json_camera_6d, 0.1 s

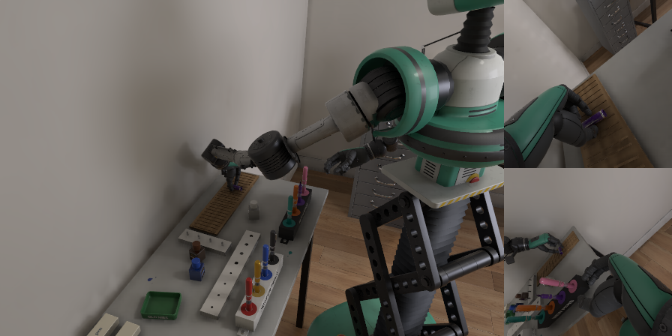R 279 5 1362, -71 59 -38, -52 -7 85, 27, tips 15 26 124, 24 68 125, 6 67 125, -10 40 66, -22 39 60. L -67 62 1423, 1 84 54, -39 50 -77, 10, tips 15 -29 124, 15 -65 125, 7 -43 74, -10 -40 66, -22 -39 59. Base. Camera 840, 0 -84 -54
{"right": {"position": [0.279, 0.005, 1.362], "rotation": [-0.473, -0.805, -0.359, -0.520, -0.075, 0.851], "gripper": 0.027, "thumb": [0.015, 0.026, 0.124], "index": [0.024, 0.068, 0.125], "middle": [0.006, 0.067, 0.125], "ring": [-0.010, 0.040, 0.066], "little": [-0.022, 0.039, 0.060]}, "left": {"position": [-0.067, 0.062, 1.423], "rotation": [0.919, 0.208, -0.335, -0.394, 0.498, -0.772], "gripper": 0.010, "thumb": [0.015, -0.029, 0.124], "index": [0.015, -0.065, 0.125], "middle": [0.007, -0.043, 0.074], "ring": [-0.010, -0.040, 0.066], "little": [-0.022, -0.039, 0.059]}, "base": [0.000, 0.000, 0.000]}

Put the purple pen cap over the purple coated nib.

{"right": {"position": [0.279, 0.005, 1.362], "rotation": [-0.473, -0.805, -0.359, -0.519, -0.074, 0.851], "gripper": 0.027, "thumb": [0.015, 0.025, 0.124], "index": [0.024, 0.068, 0.125], "middle": [0.006, 0.067, 0.125], "ring": [-0.010, 0.040, 0.066], "little": [-0.022, 0.040, 0.059]}, "left": {"position": [-0.067, 0.064, 1.423], "rotation": [0.919, 0.209, -0.335, -0.395, 0.499, -0.772], "gripper": 0.005, "thumb": [0.015, -0.033, 0.124], "index": [0.015, -0.060, 0.125], "middle": [0.007, -0.043, 0.074], "ring": [-0.010, -0.040, 0.066], "little": [-0.022, -0.039, 0.059]}, "base": [0.000, 0.000, 0.000]}
